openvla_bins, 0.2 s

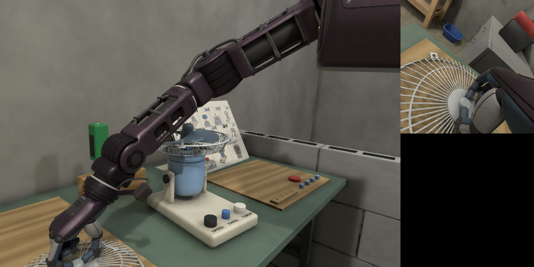R -206 221 453, -4 98 20, -74 11 -67, 6, tips 15 25 90, 16 50 91, 5 37 58, -9 34 52, -18 33 47. Base. Camera 363, 4 -98 -20

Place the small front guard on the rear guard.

129 116 126 128 128 128 0 128 128 128 128 128 128 128 128 127 128 128 127 128 128 127 128 128 128
